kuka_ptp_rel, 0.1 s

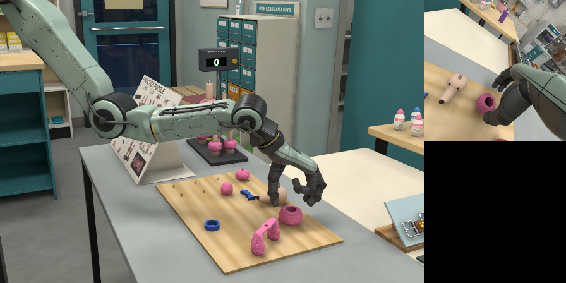R joints 35 33 69 18 -70 -31, 690 -339 853, 0 0 -100, 99 -11 0, 68, tips 19 13 149, 31 99 150, 8 100 150, -13 49 80. Torso joints 653. Camera 206 -1209 1327, 29 90 -32, 95 -30 0

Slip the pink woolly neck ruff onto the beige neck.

; hold
